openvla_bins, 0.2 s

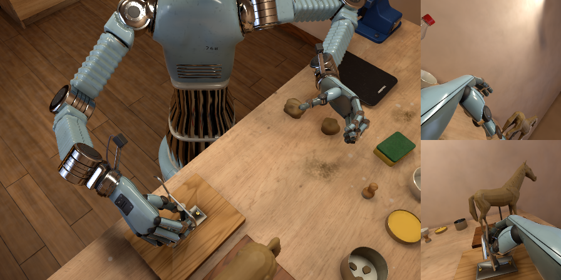R -62 165 755, 67 6 74, 48 72 -50, 4, tips 16 79 126, 24 96 127, 7 103 127, -11 95 122, -28 99 106. L 277 -53 809, -80 50 -34, -58 -48 65, 108, tips 16 -23 126, 25 -155 127, 7 -155 127, -11 -156 122, -28 -156 103. Camera 814, 0 -57 -82

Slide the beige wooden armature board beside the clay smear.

105 144 116 128 131 133 0 128 128 128 128 128 128 128 128 128 128 128 128 128 128 128 128 128 128 128 128 128 255 128 128 128 128 128 128 128 128 128 128 128 128 128 128 128
